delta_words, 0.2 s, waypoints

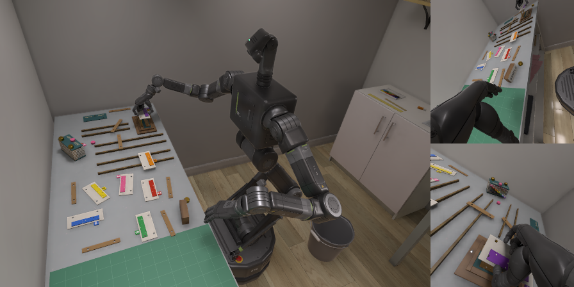R -374 906 1438, 6 99 -16, -94 0 -35, 33, tips 16 14 113, 16 80 113, 6 44 64, -10 42 57, -22 41 52. L 88 846 639, 0 100 0, 90 0 -44, 96, tips 15 12 123, 21 -106 124, 4 -106 125, -13 -107 122, -28 -104 102. Base. Camera 1811, 4 61 80, 100 -6 0

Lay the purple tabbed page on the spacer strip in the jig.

R down 6 tipaway 2 tipleft 1 close 16t501503500i500496499m500500500r500500500l500500500 L right 0 B500500500
